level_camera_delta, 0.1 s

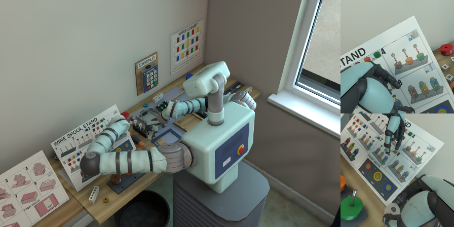R -102 1291 1260, -14 95 -27, -89 0 45, 9, tips 14 24 104, 13 54 105, 5 38 53. L -270 1265 1254, 17 95 25, 82 0 -57, 24, tips 12 -14 105, 13 -65 106, 5 -36 62. Base. Camera 1441, 0 67 74, 100 0 0

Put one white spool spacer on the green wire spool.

R471497461499486500491t501510497i502490497m500500500 L500500500500500500499t500500500m500500500 B500500500
